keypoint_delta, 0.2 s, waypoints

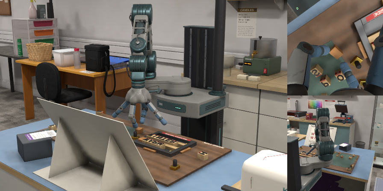R -27 521 1622, 0 100 0, -46 0 -89, 41, tips 0 -30 158, 124 0 138, 0 30 158, -124 0 138. Base. Camera 585, 0 24 97, 100 1 0

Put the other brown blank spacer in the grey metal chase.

R500524498494500489506500511t500506500i500500500m500493500r500500500 B500500500
